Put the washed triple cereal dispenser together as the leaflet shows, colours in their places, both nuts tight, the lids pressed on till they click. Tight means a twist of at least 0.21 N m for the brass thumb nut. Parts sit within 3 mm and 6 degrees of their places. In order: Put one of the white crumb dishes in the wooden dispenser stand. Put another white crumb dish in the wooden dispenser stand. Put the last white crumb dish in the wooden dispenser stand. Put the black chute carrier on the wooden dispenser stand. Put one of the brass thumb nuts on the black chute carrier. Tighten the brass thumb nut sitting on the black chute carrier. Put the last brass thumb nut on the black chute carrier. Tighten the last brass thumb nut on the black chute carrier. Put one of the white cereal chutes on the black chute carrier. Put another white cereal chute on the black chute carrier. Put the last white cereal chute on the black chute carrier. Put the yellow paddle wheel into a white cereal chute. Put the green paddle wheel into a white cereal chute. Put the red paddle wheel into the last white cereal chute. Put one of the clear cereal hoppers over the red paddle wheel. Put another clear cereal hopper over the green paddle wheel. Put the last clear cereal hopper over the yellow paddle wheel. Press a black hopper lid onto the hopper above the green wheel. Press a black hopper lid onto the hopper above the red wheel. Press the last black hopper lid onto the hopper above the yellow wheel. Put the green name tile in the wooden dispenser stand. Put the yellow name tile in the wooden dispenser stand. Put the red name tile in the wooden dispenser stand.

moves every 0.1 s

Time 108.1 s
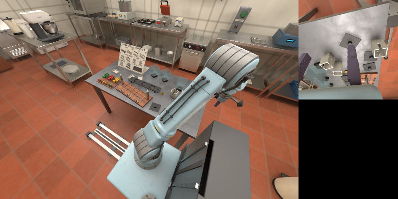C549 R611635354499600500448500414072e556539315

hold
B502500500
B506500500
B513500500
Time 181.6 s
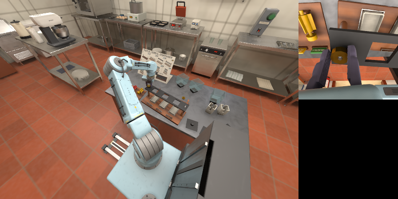C549 R501657425500600501594500465031e454573367

hold
hold
R498500497500501500514
R498500497500501500510
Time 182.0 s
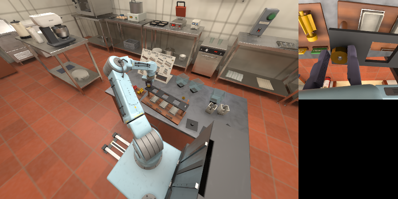C549 R501657425500600501594500465039e454573367

hold
hold
R499499498
R503498500
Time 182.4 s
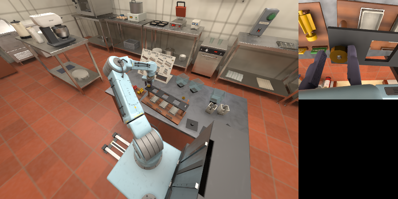C549 R501657424500600501593500464041e454573367

R505492501
R504483501
R502480500499499500500
R502483500499496500500
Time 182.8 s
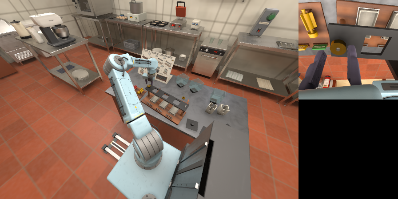C549 R503651425500600500594500466041e455569366

R506489500500491500505
R512496499500485500500
R517502498500479500500
R520503499500474500500
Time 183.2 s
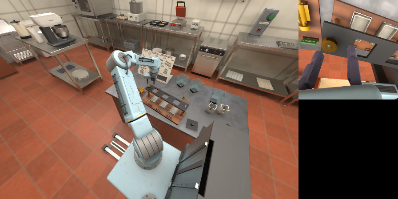C549 R508649424500600500600500491046e460565366

R522503498500471500500
R522503498500471500500
R523503498500471500500
R523503499500471500500
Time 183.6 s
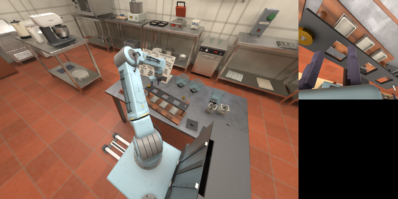C549 R518650424500600501594500534046e471561367

R523503499499471500500
R522503498499470500500
R522503498500470500500
R523503498500471500500
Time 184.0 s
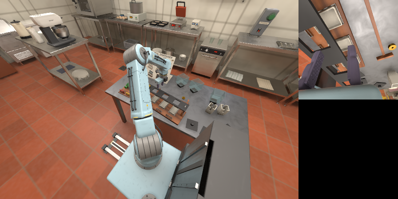C549 R528652423500600500570500572046e483559368

R522503499500471500500
R522503499500471500500
R523503498500471500500
R523504498500471500500
